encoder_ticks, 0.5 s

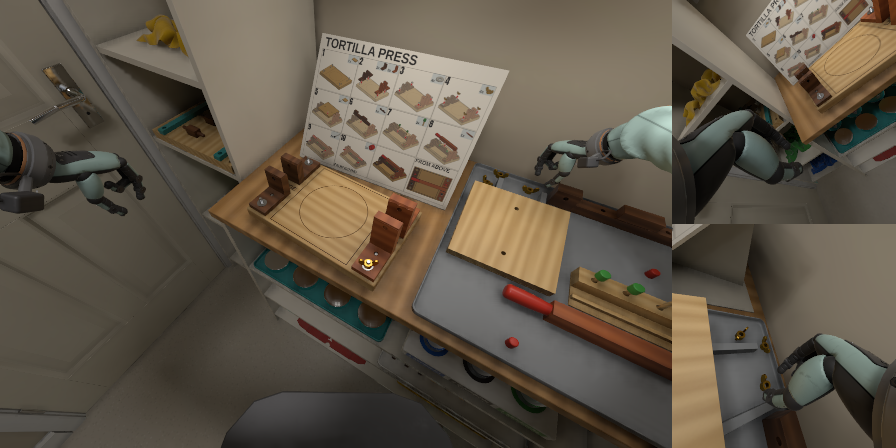R joints 59 76 -52 70 105 -56 13, 609 -468 75, -1 1 -100, 99 13 -1, 16, tips 13 18 104, 13 56 105, 5 37 62. L joints 76 111 -68 128 106 -51 34, 431 336 178, 0 0 -100, -93 36 0, 12, tips 12 -22 104, 13 -57 106, 6 -36 62. Torso joints 231. Base. Camera 146 1 497, 61 1 -80, 1 -100 0
2722,2917,1451,2842,3245,1411,2194,16,13,18,104,13,56,105,5,37,62,2912,3312,1272,3503,3252,1470,2434,12,12,-22,104,13,-57,106,6,-36,62,231,0,0,2048

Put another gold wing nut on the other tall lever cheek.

2722,2850,1455,2733,3232,1433,2135,14,12,20,104,12,57,106,5,37,62,2912,3313,1272,3503,3253,1470,2433,12,12,-21,104,13,-58,106,6,-37,62,231,0,0,2048
